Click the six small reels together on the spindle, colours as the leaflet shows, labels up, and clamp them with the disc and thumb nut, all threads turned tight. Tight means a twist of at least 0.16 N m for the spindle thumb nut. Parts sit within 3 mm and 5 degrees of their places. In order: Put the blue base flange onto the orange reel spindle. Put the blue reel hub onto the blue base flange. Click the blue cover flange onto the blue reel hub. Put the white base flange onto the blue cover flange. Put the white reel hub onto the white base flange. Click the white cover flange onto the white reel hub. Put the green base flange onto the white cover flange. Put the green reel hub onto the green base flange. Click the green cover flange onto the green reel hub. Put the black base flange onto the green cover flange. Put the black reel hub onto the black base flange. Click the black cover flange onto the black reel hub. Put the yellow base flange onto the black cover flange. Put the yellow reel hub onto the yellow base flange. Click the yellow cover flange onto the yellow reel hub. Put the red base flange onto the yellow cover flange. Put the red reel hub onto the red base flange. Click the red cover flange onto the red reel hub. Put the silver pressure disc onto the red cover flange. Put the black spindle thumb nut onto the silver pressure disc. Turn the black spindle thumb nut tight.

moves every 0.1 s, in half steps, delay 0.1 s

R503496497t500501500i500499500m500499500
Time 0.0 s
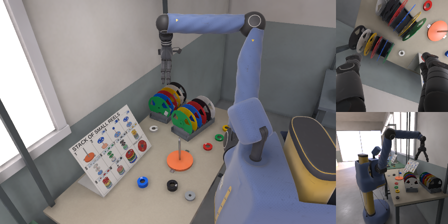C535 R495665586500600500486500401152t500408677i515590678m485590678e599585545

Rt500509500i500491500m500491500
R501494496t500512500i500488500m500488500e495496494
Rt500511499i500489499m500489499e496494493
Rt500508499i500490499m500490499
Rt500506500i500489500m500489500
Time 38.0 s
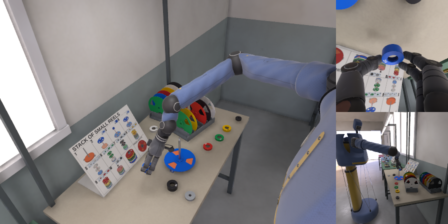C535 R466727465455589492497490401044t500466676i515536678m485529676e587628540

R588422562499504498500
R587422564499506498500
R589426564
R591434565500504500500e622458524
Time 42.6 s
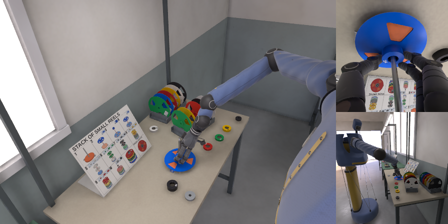C535 R506747494453588495491489401043t500467676i515536678m485528677e637633549

Rt500498500i500501500m500501500
Rt500498500i500502500m500502500
Rt500497500i500503500m500504500
R501496496t500493500i500506500m500511500
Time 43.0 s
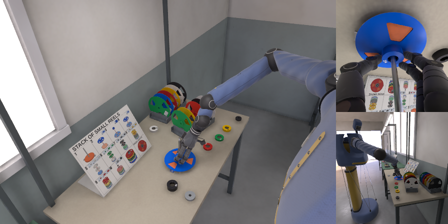C535 R506747494453588495491489401048t500464676i515538678m485530677e637633549

R501496496m500512500
R501492498i500502500
R501478498m500503501e501486502
R499456498t500504501i500496500m500496501e503476505
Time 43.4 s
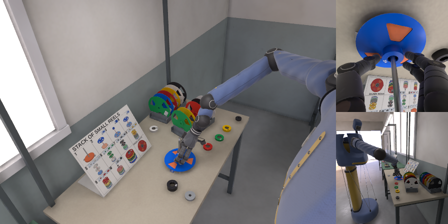C535 R507746494453588495491489401062t500457676i515542678m485542677e637633549

R501426496t500511501i500488500m500489501e508466507
R501400498t500512500i500488500m500488500e512458508
R501382496t500512500i500488500m500488500e510446509
R499374496t500506500i500495500m500495500e508444509
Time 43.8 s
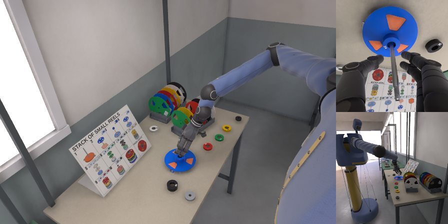C535 R507730494453588495491490401041t500468677i515532678m485531678e638626551

R499380498t500504500i500495500m500495500e508444509
R500394500t500504499i500497499m500497499
R500418508501502498500t500513495i500490497m500490497
R499444523500504500500t500505500i500494500m500495500
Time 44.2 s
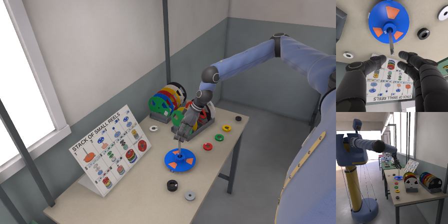C535 R507707495453588495491490401028t500475676i515525677m485525678e640614552

R497466553501508502500
R498480583503512505500t500500503i500499502m500498502
R497488608505516506500t500502501i500497501m500496501e551494498
R498492618505518506500t500505498i500496499m500496499e551494498
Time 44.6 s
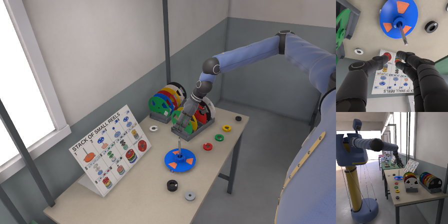C535 R506701509450587500484490402017t500480677i515520678m485520678e645611552

R496494624506518508500t500516493i500487495m500488495e547498495
R496496624506518508500t500500501i500498500m500499500e545500497
R496496624506518508500t500495502e539502497
R496498624506518508500t500492503e530504497
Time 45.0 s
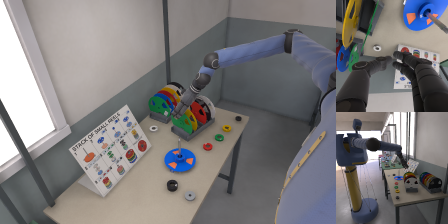C535 R505700532447585508473492404000t500490673i515512676m485512676e654610552

R496498624508518509500e526504497
R497500622508520509500e520508497
R501502623508520509500e513506498
R501504621508518509500
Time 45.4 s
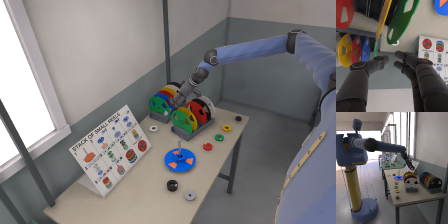C535 R504701563445581519460494409011t500482676i515516678m485516678e659610551

R502504611508516509500
R503506595507514506500
R503504568505512506500
R501500544505508506500
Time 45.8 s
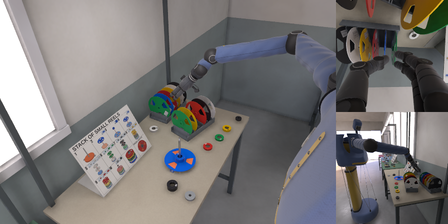C535 R505703586444578528451495413012t500482676i515516678m485516678e660611551

R501498519503504503500
R501498502502502501500
hold
hold
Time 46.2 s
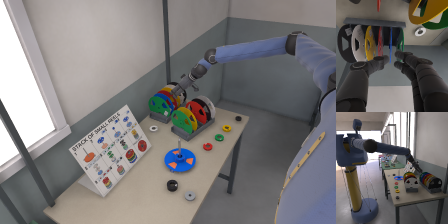C535 R505703590443576530448496414012t500482676i515516678m485516678e660612551

R501496498
hold
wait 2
R491510502
R481526509
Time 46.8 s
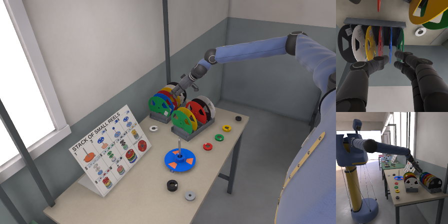C535 R505703590443576531448496415012t500482676i515516678m485516678e660612551

R471538514
R468540517502500499500e453516503
R473536515e458514502
R478526510502502501500e466516500
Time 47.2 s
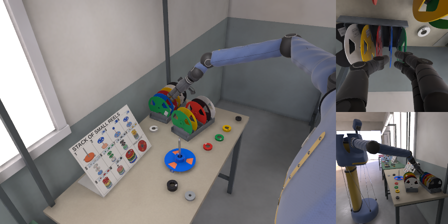C535 R500709593443576531448496414012t500482676i515516678m485516678e653615552

R488522507e477518499
R488516507e477514499
R491508503
hold
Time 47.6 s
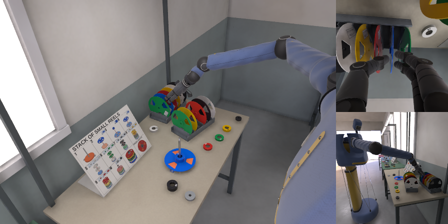C535 R496716596444576532448497415012t500482676i515516678m485516678e648618552

hold
R503496497
hold
hold
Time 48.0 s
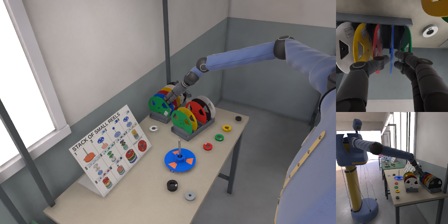C535 R495717597444576532448497415012t500482676i515516678m485516678e647618552

R499498498t500504500i500495500m500495500
hold
R499498498t500504500i500495500m500495500
Rt500504500i500495500m500495500
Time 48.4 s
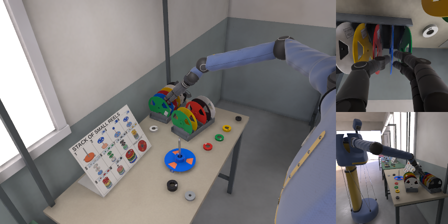C535 R495717597444576532448497415004t500485676i515512678m485513678e647618552

Rt500504500i500495500m500495500
Rt500501500
Rt500510495i500492496m500492496
R501494498t500521489i500485492m500485492
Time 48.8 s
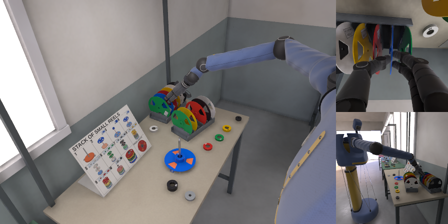C535 R495717597444576532448497415000t500487677i515509679m485509679e647618552

R506478495t500529483i500478488m500479488
R511458491t500527484i500479489
R519434485t500527484m500479489
R525414480t500527485i500479489
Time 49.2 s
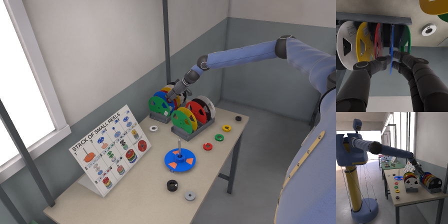C535 R496714596444576532448497415000t500489675i515508677m485508677e649617552

R533396474e540464499
R538386472e544458499
R538382472e545462497
R533392472e539470497
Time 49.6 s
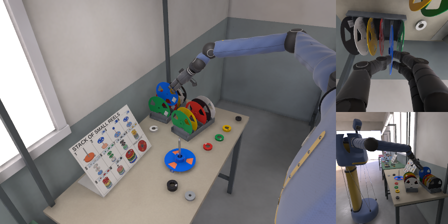C535 R503691591443576532448497415000t500489675i515508677m485508677e659609551

R530414469495500503500e535478494
R524440461490500505500e535488494
R522460446479500515500e553492491
R520478425468498524500
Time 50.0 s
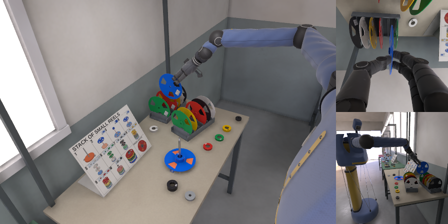C535 R509675584441575529447491415000t500489675i515508677m485508677e667604550

R524492405457498531500
R524504390450498535500
R525518382447496536500
R525528380445494536500
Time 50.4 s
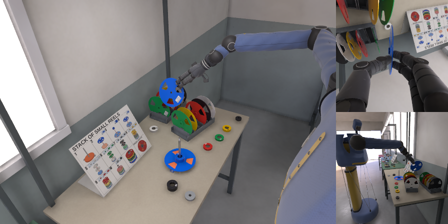C535 R513675567427568510452460422000t500489675i515508677m485508677e683605546

R528536379445494536500
R527542381445494536500
R529544381447494536500
R530546379447496536500
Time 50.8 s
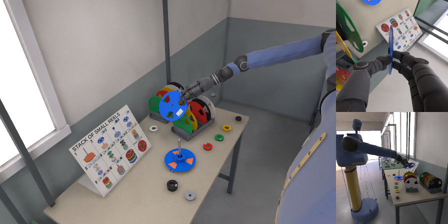C535 R518683539412545483470420447000t500489675i515508677m485508677e697608541

R530550379448496535500
R529552381448496535500e471542508
R526552391452496534500e455558512
R521552402457498531500
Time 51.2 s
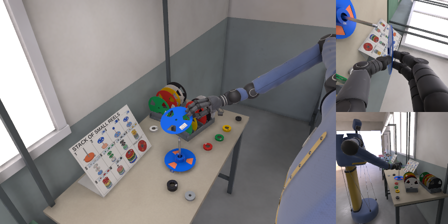C535 R523691517406519472488404476000t500489675i515508677m485508677e697614540

R517558422466498523500
R512552447476500518500
R507548469
R504540487
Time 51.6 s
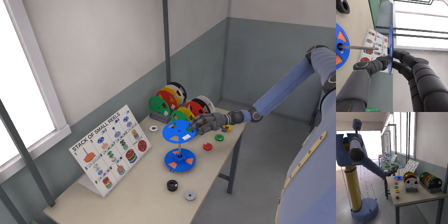C535 R527703501405495469505400502000t500489675i515508677m485508677e688628542

R502522494499500502500
hold
hold
hold
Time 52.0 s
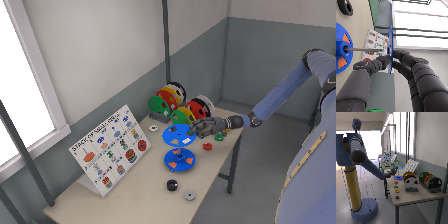C535 R527707500405493469506400502000t500489675i515508677m485508677e685633542

hold
R498506499
R498516499
R499518498
R501516498
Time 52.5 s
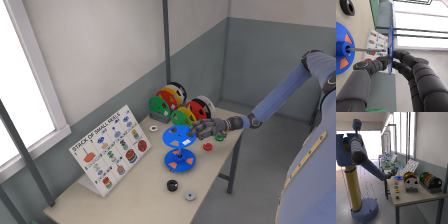C535 R527709500405493469506400502000t500489675i515508677m485508677e684634542

R501514498
R499514498
R499508496
hold
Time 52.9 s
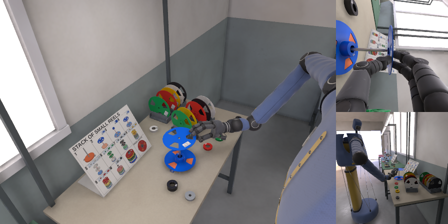C535 R527713500405493469506400502000t500489675i515508677m485508677e682636542

hold
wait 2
R501498498t500514493i500488495m500489495
R501500498t500499500i500499500m500499500
Rt500499500i500501500m500501500
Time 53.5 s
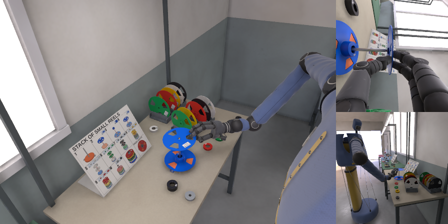C535 R527714500405493469506400502000t500489675i515508678m485508678e682637542

Rt500498500i500503500m500502500
Rt500497499i500503499m500503499
Rt500492500i500509499m500509499
Rt500492501i500508500m500509500
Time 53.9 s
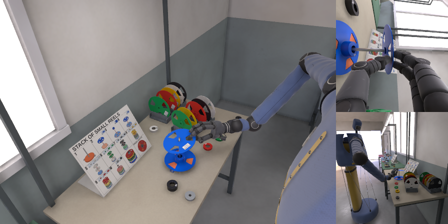C535 R527714500405493469506400502003t500486676i515511678m485511678e682637542

R501500498501500498500t500496501
R499512496502500492500i500503501
R499524496507500483500
R497538495510500474500
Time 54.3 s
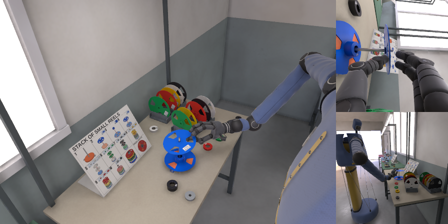C535 R527716500405497469503400501017t500479676i515519678m485519678e682636542

R497546497510500467500e502470507
R497550495510498466500
R497552497512498466500
R497552495512500466500
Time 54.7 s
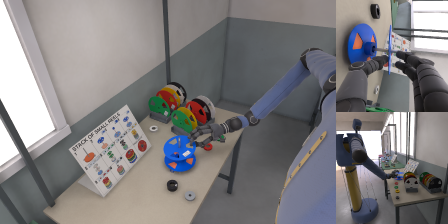C535 R526727500407520469481402494017t500479676i515519678m485519678e682632543

R495548494512500468500
R495546494509500469500
R497544495509500471500
R501536498509500476500
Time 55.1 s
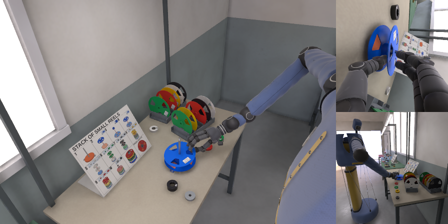C535 R525739499414542472460409487017t500479676i515519678m485519678e680630544

R504528499508500479500
R512516502504500487500
R520504504
R525500506
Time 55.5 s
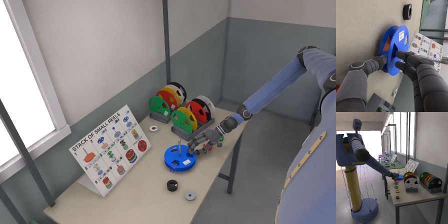C535 R527745500419553474450415484017t500479676i515519678m485519678e678630545

R524500505
R524502505
R522500504e511488499
R514498502
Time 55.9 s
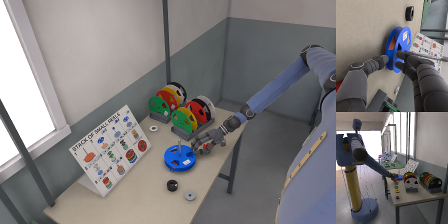C535 R532746502419553474450415484017t500479676i515519678m485519678e682628544

hold
hold
hold
R506490500509492498500t500497500i500503500m500503500
R512480502518486497500
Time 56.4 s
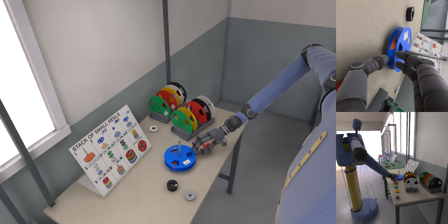C535 R533746502419553474450415484017t500479676i515519678m485519678e682627544

R518466503527476493500
R520458502536468490500
R509458498543464490500
R490466491545462488500
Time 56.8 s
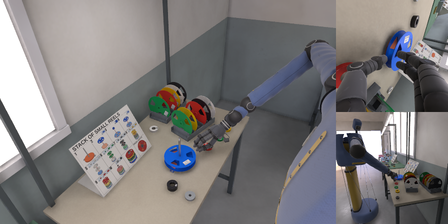C535 R537741503426561472451422460023t500477676i515522678m485522678e686621544

R468478480545460488500
R452484471546458487500
R445488467548458487500e405502526
R445490467548460487500e393500524
